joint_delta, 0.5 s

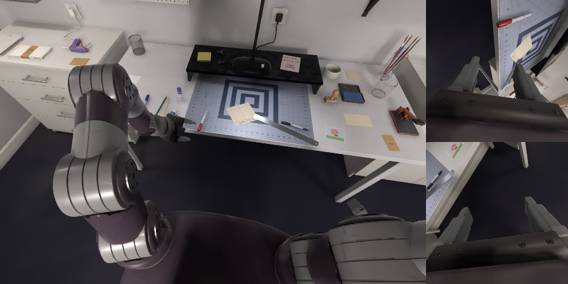R joints 80 -2 48 132 -61 -42 -152, 235 -416 156, 64 -23 -73, -61 -74 -30, 94. L joints 18 16 49 96 -81 -36 -43, 484 194 128, 52 -44 -73, 74 -20 65, 61. Torso joints 662. Camera 11 11 786, 55 9 -83, 17 -99 0

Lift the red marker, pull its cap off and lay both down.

L457507526432491573354496
